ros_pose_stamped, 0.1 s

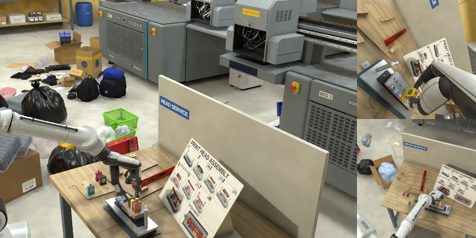R 578 -24 123, 11 -44 -89, 97 26 -1, 17, tips 21 40 176, 22 91 178, 9 64 89, -14 61 79, -31 60 72. Base. Camera 229 -1426 1055, 33 86 -39, 94 -35 3
pose: {position: {x: 0.5776, y: -0.0238, z: 0.1230}, orientation: {x: 0.591, y: 0.773, z: -0.143, w: 0.181}}
gripper: {position: 0.0167}
thumb: {thumb_x: 0.0212, thumb_y: 0.0396, thumb_z: 0.1763}
index: {index_x: 0.0217, index_y: 0.0909, index_z: 0.1782}
middle: {middle_x: 0.0092, middle_y: 0.0643, middle_z: 0.0887}
ring: {ring_x: -0.0143, ring_y: 0.0615, ring_z: 0.0791}
little: {little_x: -0.0315, little_y: 0.0598, little_z: 0.0721}
base: {forward: 0.0000, left: 0.0000, turn_left: 0.000}

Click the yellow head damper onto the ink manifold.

pose: {position: {x: 0.5775, y: -0.0194, z: 0.1525}, orientation: {x: 0.591, y: 0.773, z: -0.144, w: 0.181}}
gripper: {position: 0.0259}
thumb: {thumb_x: 0.0212, thumb_y: 0.0330, thumb_z: 0.1764}
index: {index_x: 0.0217, index_y: 0.0991, index_z: 0.1782}
middle: {middle_x: 0.0092, middle_y: 0.0633, middle_z: 0.0937}
ring: {ring_x: -0.0143, ring_y: 0.0595, ring_z: 0.0841}
little: {little_x: -0.0315, little_y: 0.0578, little_z: 0.0761}
base: {forward: 0.0001, left: 0.0000, turn_left: 0.000}
